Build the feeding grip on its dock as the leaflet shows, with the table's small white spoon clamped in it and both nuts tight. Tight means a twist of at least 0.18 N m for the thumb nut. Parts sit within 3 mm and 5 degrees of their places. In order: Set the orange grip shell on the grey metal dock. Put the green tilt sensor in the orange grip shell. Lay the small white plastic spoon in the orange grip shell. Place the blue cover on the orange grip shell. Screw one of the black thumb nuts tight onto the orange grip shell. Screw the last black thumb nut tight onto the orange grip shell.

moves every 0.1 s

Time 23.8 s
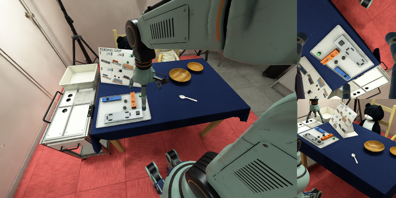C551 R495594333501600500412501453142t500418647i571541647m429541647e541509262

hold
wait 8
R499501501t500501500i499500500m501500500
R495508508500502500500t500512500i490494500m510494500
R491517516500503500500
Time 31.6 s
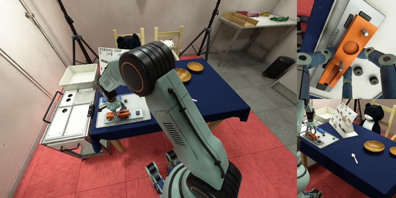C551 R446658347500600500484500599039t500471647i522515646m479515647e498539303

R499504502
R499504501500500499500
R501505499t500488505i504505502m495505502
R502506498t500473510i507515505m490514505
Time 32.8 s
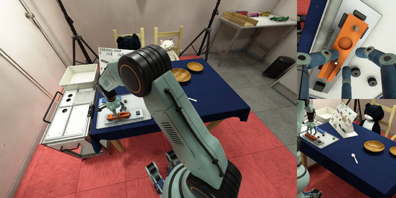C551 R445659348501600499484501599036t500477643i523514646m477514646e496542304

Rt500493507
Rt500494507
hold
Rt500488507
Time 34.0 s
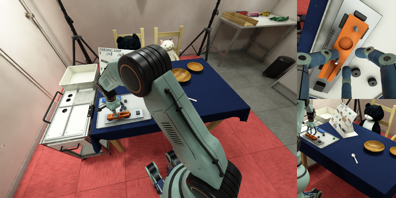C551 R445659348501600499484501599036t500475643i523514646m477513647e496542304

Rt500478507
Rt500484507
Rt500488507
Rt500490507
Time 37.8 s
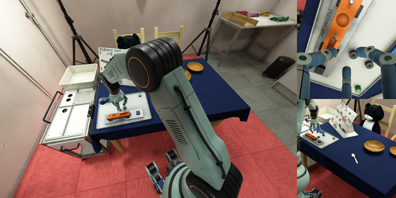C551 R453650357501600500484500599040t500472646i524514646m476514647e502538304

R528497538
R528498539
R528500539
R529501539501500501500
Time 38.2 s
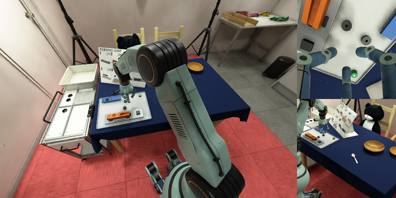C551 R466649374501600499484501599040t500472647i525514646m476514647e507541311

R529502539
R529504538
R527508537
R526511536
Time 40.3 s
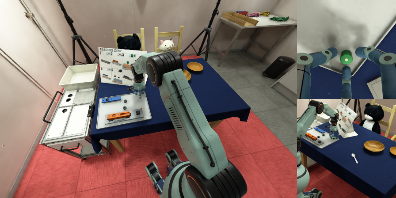C551 R483665395500600500484500599037t500474647i523513646m477513647e512556326

Rt500505500i496498500m504498500
Rt500505500i496498500m504497500
Rt500505500i496498500m504497500
Rt500505500i496498500m504497500
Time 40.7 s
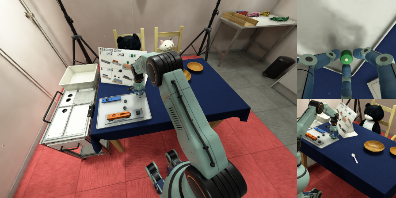C551 R483665395500600500484500599025t500481647i519510646m482510647e512556326

Rt500505500i496498500m505498500
Rt500505500i496498500m505498500
Rt500501500i498499500m501500500
Rt500503498i496498498m505497497
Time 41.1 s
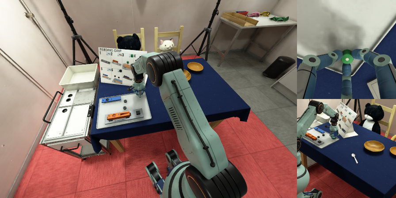C551 R483665395500600500484500599022t500483647i517510647m483510648e512556326

Rt500507496i492495495m509494495
Rt500510495i489494494m512492493
Rt500509496m511493494
hold
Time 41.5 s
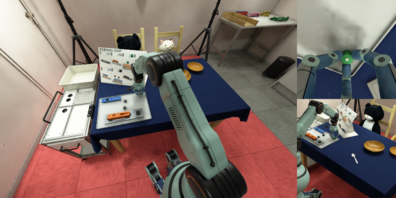C551 R483665395500600500484500599019t500484646i516509646m485509646e512556326

hold
R500494500
R500487499
R497483496
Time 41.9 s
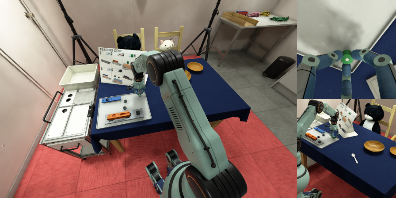C551 R483662394500600500484500599019t500484646i516509646m485509646e512555325

R492483490
R483484479499499500500
R475483468
R471484463
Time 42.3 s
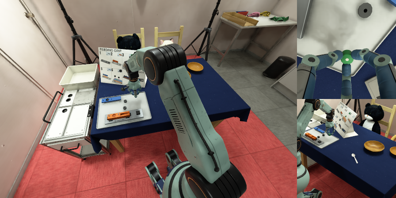C551 R474654384500600500483500599019t500484646i516509646m485509646e510547319

R470485462
R470485462
R471486462499499500500
R470487462
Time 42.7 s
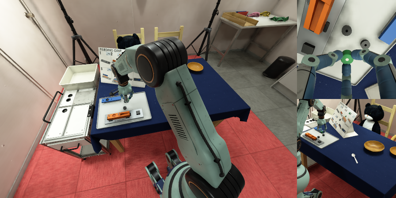C551 R460648367500600500482500598019t500484646i516509646m485509646e506540310

R469488461500499500500
R470491462
R469496461
R470505463499499500500
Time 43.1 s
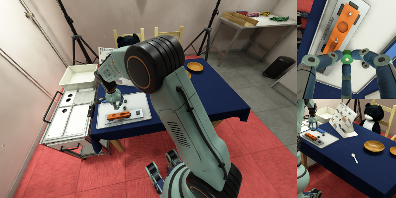C551 R446645351500600501481499598019t500484646i516509646m485509646e502536301

R475514468
R484520479
R493521491
R498513498
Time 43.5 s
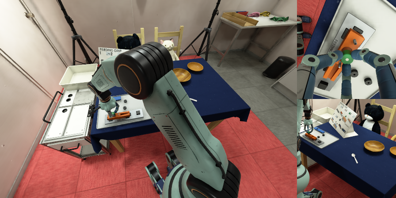C551 R440653343501600500481500598019t500484646i516509646m485509646e496539300

R500504500
hold
hold
R501502501500500501500
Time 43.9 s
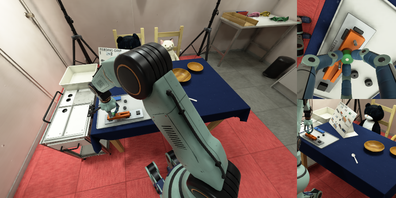C551 R440654343500600500481500598019t500484646i516509646m485509646e496539300

R502504501500500502500
R502504501
R500504500
R500505500
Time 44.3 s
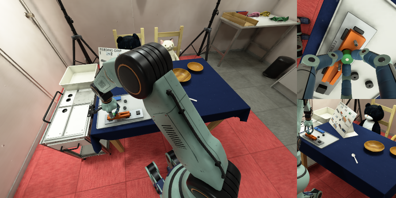C551 R441656343498600500481500598019t500484646i516509646m485509646e496539301

R500505500
R500505500i490493495m510493495
R500504500
R500502500
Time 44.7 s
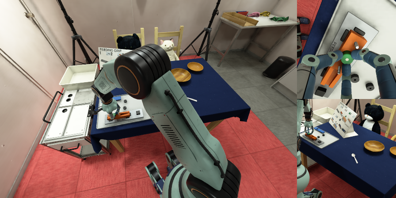C551 R441658343498600500481500598019t500484646i516509646m484509646e495540301

hold
hold
Rt500504499i495497498m505497498
Rt500499500i499500500m500499500
Rt500498500i502501500m498501500
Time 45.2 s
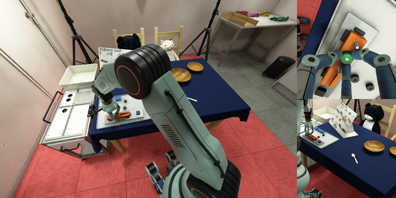C551 R441658343498600500481500598020t500483647i516509646m484509646e495540301

Rt500496500i504502500m496502500
Rt500494500i505503500m495503500
Rm494504500
Ri502501500
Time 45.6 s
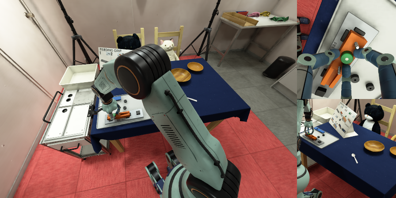C551 R441658343498600500481500598031t500477647i521512646m480511646e495540301

Rm496503501
R502495501m497502501
R506485502500501500500
R521482507500503500500m501500500
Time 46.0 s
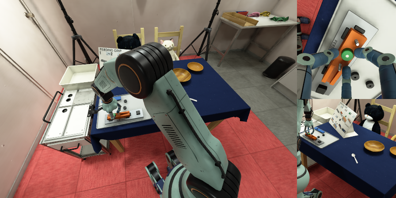C551 R442655344498600500481500598035t500476647i521512646m476514647e497538300

R542487514500505500500m502499500
R556492519500506500500
R561493521500507499500
R563494521500508499500
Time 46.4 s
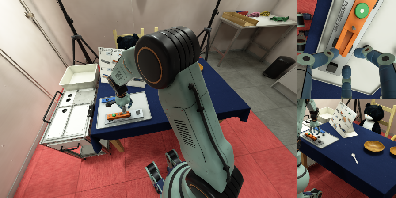C551 R464650351498600500490499599034t500476647i521512646m478513647e509531300

R563495521500508499500
R563497522500507499500
R563498522500507499500
R564499522500507499500
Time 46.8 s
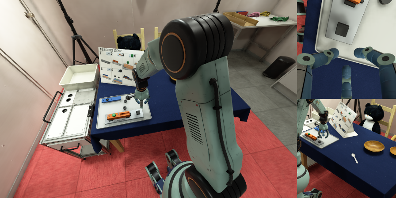C551 R492648360498600500501500600033t500476647i521512646m478513647e521526301

R564499522500507499500
R564500522500508499500
R563500522500508499500
R563501522500507499500
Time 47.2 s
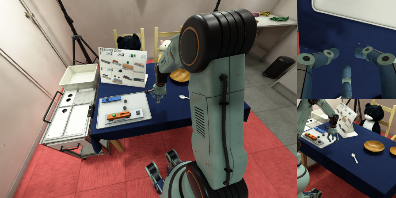C551 R521648369498600500513500599033t500476647i521512646m478513647e531526305

R563501522500507498500
R564501522500508498500
R563502522500507499500
R563502522501507499500
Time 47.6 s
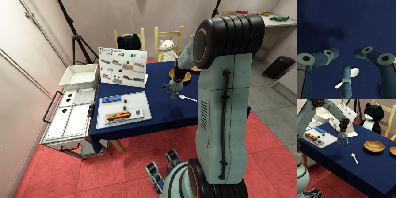C551 R548648377499600499523501597033t500476647i521512646m478513647e541530311

R565503523501508499500
R561506521500507499500
R556511520500506499500
R540516515501505499500
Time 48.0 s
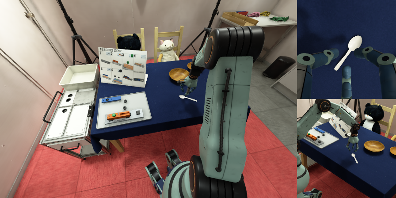C551 R575651386499600500534501594033t500476647i521512646m478513647e553537319

R519520507
R505517502
R500508500500500499500
hold
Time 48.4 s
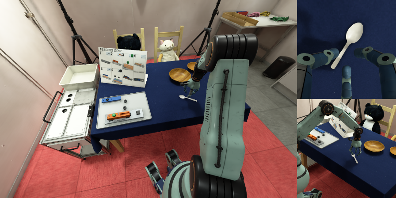C551 R581658388499600500536500593033t500476647i521512646m478513647e556542323

hold
Ri492496501m508495500
Rm507496501
Ri492496501m508495501
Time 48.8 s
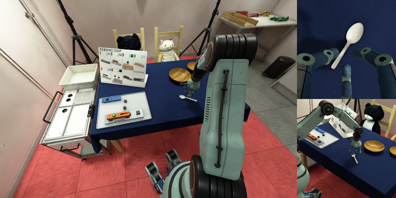C551 R581658388500600500536500593027t500476647i517510647m483510647e556542323

Ri493496499m507496499
hold
hold
hold
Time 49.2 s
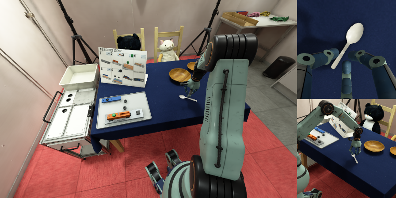C551 R581658388500600500536500593016t500476647i510506647m489506646e556542323

hold
hold
R501507503
R501514504500501499500
R500517503
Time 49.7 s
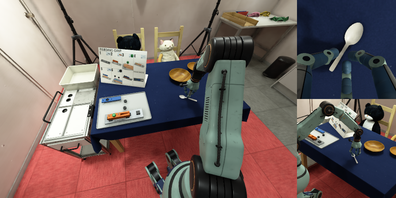C551 R581662389500600500537500593016t500476647i510506647m490506646e556544325

R500516502
R500514501
R500512500
R501507501
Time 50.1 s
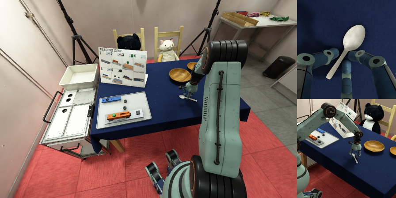C551 R581667389501600500537500593016t500476647i510506647m490506646e557547327

R501502502
hold
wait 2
Rt500506500i496498500m504498500
hold
